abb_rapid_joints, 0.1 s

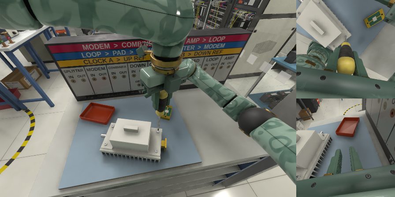R joints 65 26 -49 71 -95 88 86, 569 -53 128, -8 88 -46, 100 10 0, 20. L joints 130 -3 -106 87 151 -92 129, 406 -81 229, -1 0 -100, 35 -94 -1, 29. Torso joints 303. Base. Head -7 44. Camera 162 -10 492, 71 -9 -70, -12 -99 0
T_ROB_R: MoveAbsJ [65.3,26.3,-48.9,70.9,-95.3,87.9,85.7], vmax, fine, tool0;
T_ROB_R: g_MoveTo 19.7;
T_ROB_L: MoveAbsJ [130.4,-3.1,-105.8,87.0,151.4,-91.7,129.0], vmax, fine, tool0;
T_ROB_L: g_MoveTo 28.8;
Set_torso [302.7];
Set_base [0.0,0.0,0.0];
Set_head [-7.1,44.1];

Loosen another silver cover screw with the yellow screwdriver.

T_ROB_R: MoveAbsJ [65.3,26.3,-48.9,70.8,-95.3,87.9,85.7], vmax, fine, tool0;
T_ROB_L: MoveAbsJ [125.0,-2.3,-100.0,86.4,147.9,-98.7,108.7], vmax, fine, tool0;
T_ROB_L: g_MoveTo 0.0;
Set_base [0.0,-0.1,0.0];
